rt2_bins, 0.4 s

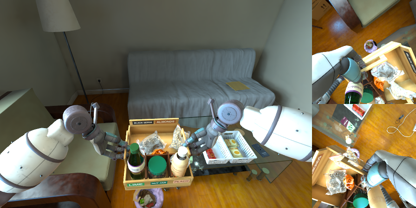R 573 -65 1004, -21 85 -48, 9 -47 -88, 4, tips 21 52 151, 29 75 154, 5 78 154. L 518 197 1007, 19 -86 -47, 11 -46 88, 6, tips 22 -49 152, 30 -74 153, 6 -76 153. Base. Head 8 36. Camera 146 12 1541, 80 11 -59, 14 -99 0

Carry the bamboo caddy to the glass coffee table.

0 128 128 128 128 128 128 255 128 128 128 128 128 128 128 128 128 128 128 128 128 128 128 254 128 128 128 128 128 128 128 128 128 137 121 129 128 128
